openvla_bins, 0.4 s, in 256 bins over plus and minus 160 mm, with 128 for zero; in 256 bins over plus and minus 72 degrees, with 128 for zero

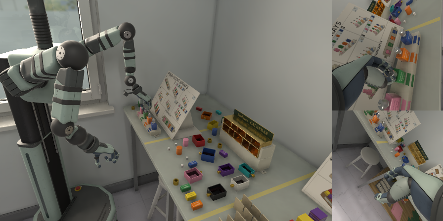R -243 214 902, -3 89 45, 82 -24 51, 48, tips 13 9 105, 20 69 105, 6 70 105, -8 33 55. L -129 -6 1374, -3 89 46, -98 -12 18, 10, tips 12 -29 104, 21 -53 105, 5 -49 104, -8 -37 47. Base. Camera 708, 2 -89 -46

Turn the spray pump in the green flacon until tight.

128 128 128 128 128 128 153 128 128 128 128 128 128 128 128 128 128 128 128 129 128 128 127 189 159 0 127 133 130 128 126 129 128 126 129 128 128 128 128 128 128
